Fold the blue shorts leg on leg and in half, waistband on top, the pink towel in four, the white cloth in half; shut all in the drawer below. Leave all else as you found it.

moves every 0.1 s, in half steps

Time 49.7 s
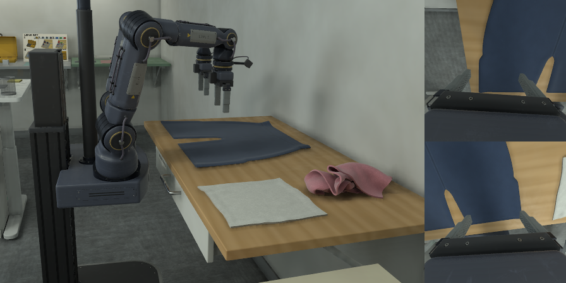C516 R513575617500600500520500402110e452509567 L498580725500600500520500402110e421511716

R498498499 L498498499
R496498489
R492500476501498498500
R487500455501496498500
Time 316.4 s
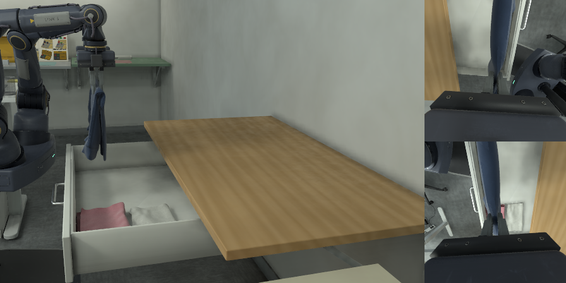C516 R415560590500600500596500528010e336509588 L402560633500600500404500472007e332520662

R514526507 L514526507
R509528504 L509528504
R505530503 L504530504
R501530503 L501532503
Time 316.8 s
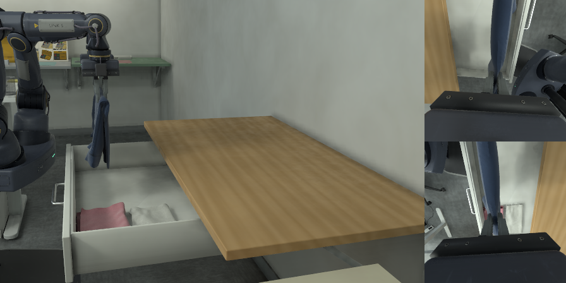C516 R417567591500600500596500528010e338509588 L404567634500600500404500472007e332522661

R496532503 L497534501
R496534500 L495534502
R496532500 L495532502
R496532503 L495532502
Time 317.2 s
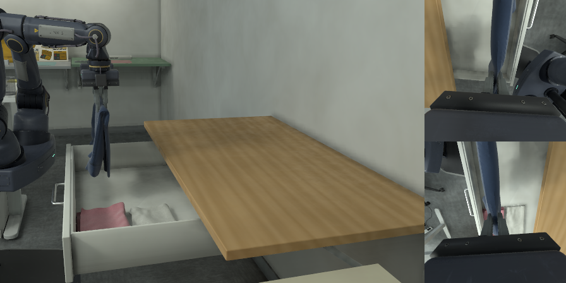C516 R417575590500600500596500528010e338509588 L404575633500600500404500472007e330522659

R495530502 L495530502
R487528498 L489528499
R481526497 L481526497
R476522495 L475524496
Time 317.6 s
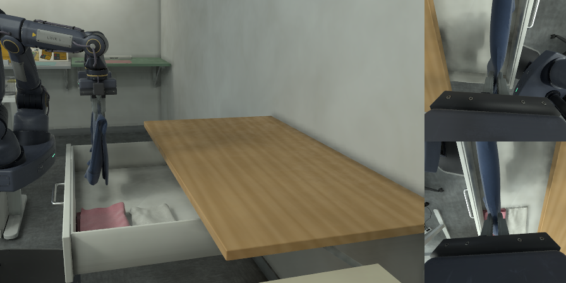C516 R414582590500600500596500528010e337509587 L401582633500600500404500472007e328523658

R471522495 L471522495
R470522494 L470522494
R468522493 L470522494
R470522494 L470522494
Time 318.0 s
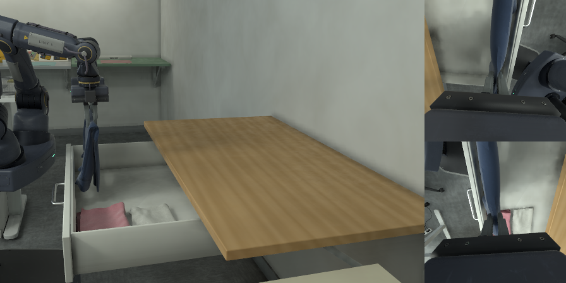C516 R408587588501600500596499528010e332509585 L395587631500600500404500472007e322523657

R473524496 L471524495
R473524496 L473524496
R476522495 L476524495
R478520496 L478522496
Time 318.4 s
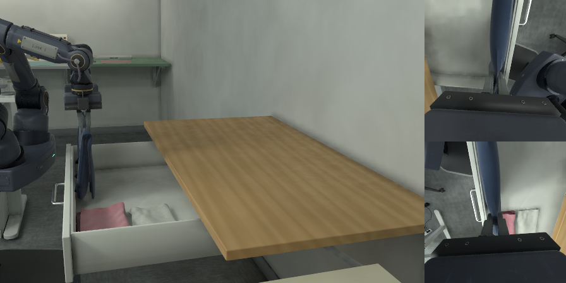C516 R403593587500600500596500528010e329509583 L390593629500600500404500472007e317524656

R481518497 L481520497
R486514497 L485514499
R489510499 L489508499
L493502501
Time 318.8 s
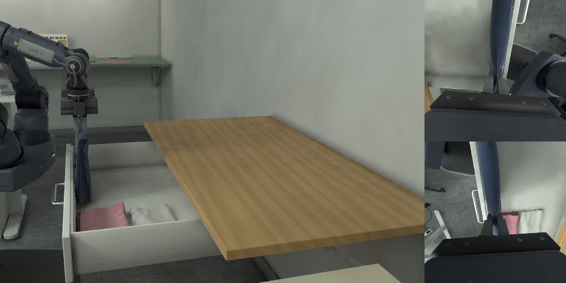C516 R400596586500600500596500528010e327509583 L388596629500600500404500472007e315524655

L496500503
R497498501
hold
hold
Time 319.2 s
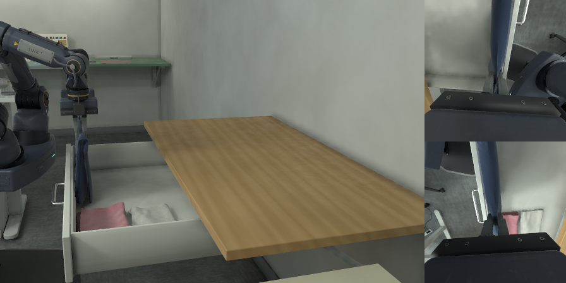C516 R400596586500600500596500528010e327509583 L388596629500600500404500472007e315524655

hold
hold
hold
R503500504 L503500504
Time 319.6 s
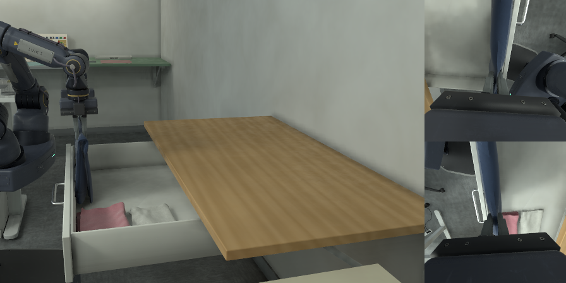C516 R400596586500600500596500528010e327509583 L388596629500600500404500472007e315524655

R506504505 L507504504
R514506507 L514508507
R519508507 L519510507
R525508508 L524510510
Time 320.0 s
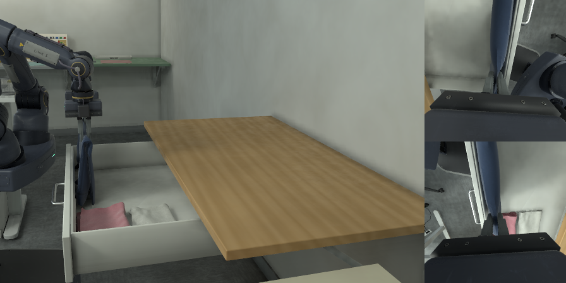C516 R404598587500600500596500528010e331509584 L391598630500600500404500472007e318525654

R530508511 L530508513499500497500
R532506512501500498500 L534506513
R532506512 L532506512
R532506512500500496500 L532506512502500496500
